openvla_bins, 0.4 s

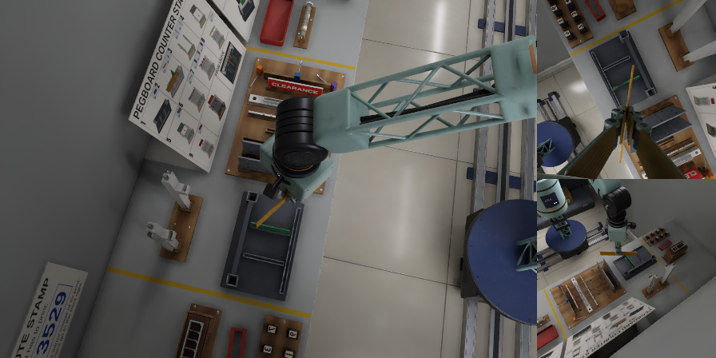R 50 31 975, 0 31 95, -69 -69 22, 3. Camera 1096, 0 -32 -95

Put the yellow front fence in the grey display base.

131 172 127 128 109 75 0
